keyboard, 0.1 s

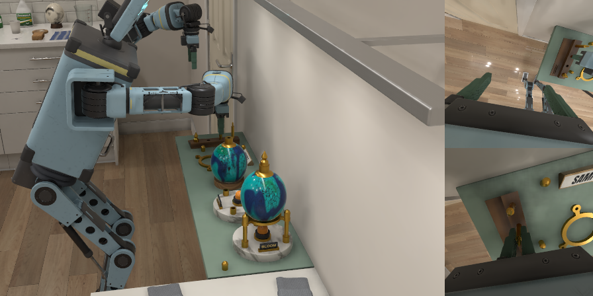R -14 833 2034, 0 100 -1, 17 -1 -99, 11. L -132 616 2270, 0 100 0, 17 0 -99, 110. Base. Camera 1694, 0 41 91, 100 1 0

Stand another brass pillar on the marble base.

R> r13 x11
